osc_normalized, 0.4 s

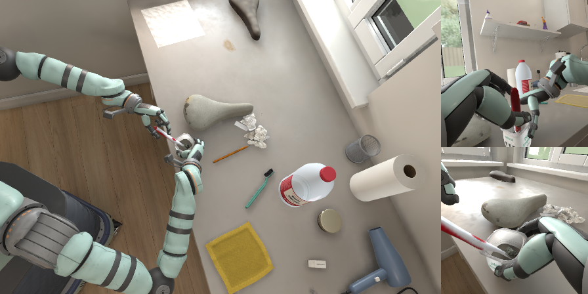R 536 -373 44, 24 59 -77, 93 -37 0, 53, tips 13 7 104, 17 73 105, 3 74 105. L 511 -302 128, -40 -75 -53, -49 66 -56, 18, tips 14 -17 104, 13 -59 105, 5 -37 57. Camera 226 -503 975, 37 3 -93, 44 -88 15

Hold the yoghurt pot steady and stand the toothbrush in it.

[0.000, 0.000, 0.000, 0.000, 0.000, 0.000, 0.03, 0.000, 0.000, 0.000, 0.000, 0.000, 0.000, 0.000, 0.000, 0.000, 0.000, 0.000, 0.000, 0.000, 0.000, 0.000, 0.48, 0.000, -0.011, 0.001, 0.000, 0.000, 0.000, 0.000, 0.007, 0.022]
